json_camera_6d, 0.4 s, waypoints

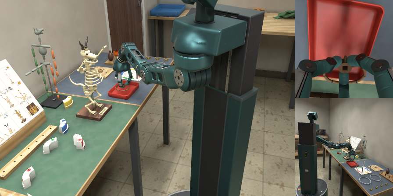R -139 -81 1649, 4 86 50, 72 32 -61, 17, tips 0 -13 152, 13 8 152, -19 11 153. Base. Camera 1592, -4 -87 -50
{"arm": {"position": [-0.139, -0.081, 1.649], "rotation": [0.692, -0.391, 0.608, 0.721, 0.322, -0.613], "gripper": 0.017, "thumb": [0.000, -0.013, 0.152], "index": [0.013, 0.008, 0.152], "middle": [-0.019, 0.011, 0.153]}, "base": [0.000, 0.000, 0.000]}

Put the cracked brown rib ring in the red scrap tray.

{"arm": {"position": [-0.134, -0.065, 1.670], "rotation": [0.692, -0.376, 0.616, 0.721, 0.348, -0.598], "gripper": 0.002, "thumb": [-0.001, -0.005, 0.148], "index": [-0.008, 0.005, 0.141], "middle": [0.003, -0.001, 0.140]}, "base": [0.000, 0.000, 0.000]}
